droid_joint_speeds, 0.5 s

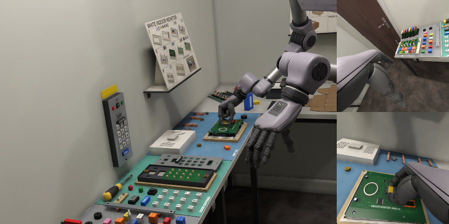R joints -32 17 87 -23 -26 99, 272 -415 48, 28 27 -92, 51 -85 -9, 6, tips 14 29 124, 21 56 126, 5 45 63, -12 43 56, -28 40 50. L joints 22 23 85 23 -71 -2, 592 425 283, 0 0 -100, -100 0 0, 96, tips 15 12 123, 26 -105 124, 5 -106 125, -16 -106 122, -40 -102 103. Torso joints 734. Base. Camera 1113 1197 706, -31 -90 -30, -93 36 -11

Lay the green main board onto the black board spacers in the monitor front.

[0.01, 0.00, -0.02, -0.01, 0.01, 0.01, 1.00, -0.001, -0.011, 0.005, 0.001, 0.010, 0.006, 0.000, 0.000, 0.000, 0.000, 0.000, 0.000, 0.000, 0.000, 0.000, 0.00, 0.00, 0.00, 0.00, 0.00, 0.00, 0.00, 0.000, 0.000, 0.000, 0.000, 0.000, 0.000, 0.000, 0.000, 0.000, 0.000, 0.000, 0.000, 0.000, 0.000, 0.000, 0.000, 0.000, 0.000, 0.000]
